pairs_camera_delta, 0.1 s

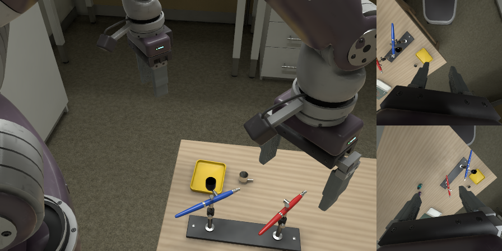R 152 69 502, 1 72 69, -64 -52 56, 94. L -72 -89 754, 4 73 68, -53 -56 64, 50. Camera 1534, -1 -72 -69

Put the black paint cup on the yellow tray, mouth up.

R: rotation rx=+0.0 ry=+0.0 rz=+0.0 | L: position x=+16 y=+19 z=-5 rotation rx=-0.9 ry=+11.4 rz=+6.1
